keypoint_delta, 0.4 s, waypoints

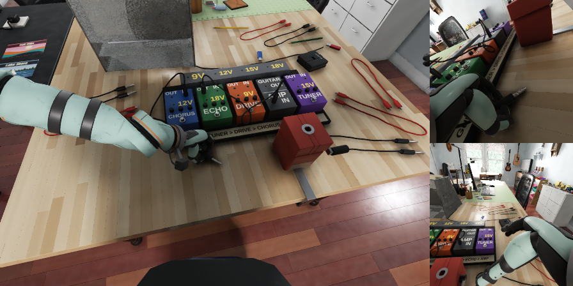R 364 202 257, -62 76 16, 25 0 97, 81, tips 13 -10 103, 18 89 104, 3 90 105. L -23 466 253, 24 95 -17, -58 0 -81, 4, tips 15 -26 90, 15 -49 91, 5 -36 61. Base. Head -1 44. Camera 472, 0 84 54, 100 0 0

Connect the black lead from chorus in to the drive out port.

R500500500500500500500500500 L500495500502501504497501496t502486494i502513493m500500496 B500500500
